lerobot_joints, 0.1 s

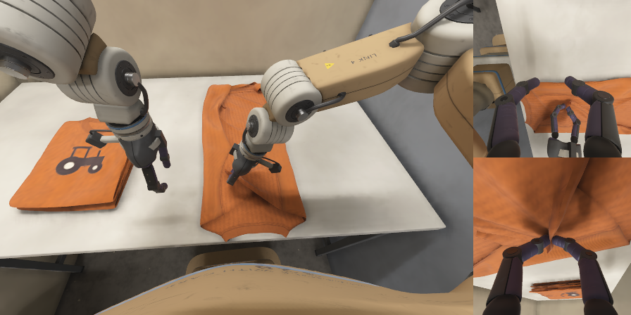R joints 103 9 -108 109 -55 -6 35, 361 -22 833, 14 29 -95, -90 44 0, 0, tips 0 -9 144, 0 7 143. L joints 124 16 -106 119 -69 23 13, 321 136 933, 0 0 -100, 100 0 0, 40, tips 0 29 146, 0 -28 146. Torso joints 430. Base. Head -6 54. Camera 101 -7 1288, 57 -6 -82, -10 -99 0
{"right_j1.pos": 103.1, "right_j2.pos": 9.1, "right_j3.pos": -108.5, "right_j4.pos": 108.9, "right_j5.pos": -55.3, "right_j6.pos": -6.3, "right_j7.pos": 35.0, "right_grip.pos": 0, "right_thumb_x.pos": 0.0, "right_thumb_y.pos": -9.2, "right_thumb_z.pos": 143.7, "right_index_x.pos": 0.0, "right_index_y.pos": 6.9, "right_index_z.pos": 143.2, "left_j1.pos": 124.5, "left_j2.pos": 15.8, "left_j3.pos": -106.1, "left_j4.pos": 118.7, "left_j5.pos": -69.3, "left_j6.pos": 23.5, "left_j7.pos": 12.6, "left_grip.pos": 32, "left_thumb_x.pos": 0.0, "left_thumb_y.pos": 28.6, "left_thumb_z.pos": 145.9, "left_index_x.pos": 0.0, "left_index_y.pos": -28.0, "left_index_z.pos": 146.5, "t1.pos": 429.7, "forward.pos": 0.0, "left.pos": 0.0, "turn_left.pos": 0.0, "pan.pos": -5.8, "tilt.pos": 54.5}

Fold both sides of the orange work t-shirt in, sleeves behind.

{"right_j1.pos": 102.7, "right_j2.pos": 8.3, "right_j3.pos": -108.5, "right_j4.pos": 107.8, "right_j5.pos": -55.2, "right_j6.pos": -6.4, "right_j7.pos": 34.7, "right_grip.pos": 0, "right_thumb_x.pos": 0.0, "right_thumb_y.pos": 18.9, "right_thumb_z.pos": 124.7, "right_index_x.pos": 0.0, "right_index_y.pos": -31.8, "right_index_z.pos": 114.1, "left_j1.pos": 124.5, "left_j2.pos": 15.8, "left_j3.pos": -106.1, "left_j4.pos": 118.7, "left_j5.pos": -69.3, "left_j6.pos": 23.5, "left_j7.pos": 12.6, "left_grip.pos": 32, "left_thumb_x.pos": 0.0, "left_thumb_y.pos": 28.7, "left_thumb_z.pos": 145.9, "left_index_x.pos": 0.0, "left_index_y.pos": -28.1, "left_index_z.pos": 146.4, "t1.pos": 429.7, "forward.pos": -0.2, "left.pos": 0.0, "turn_left.pos": 0.0, "pan.pos": -5.8, "tilt.pos": 54.3}
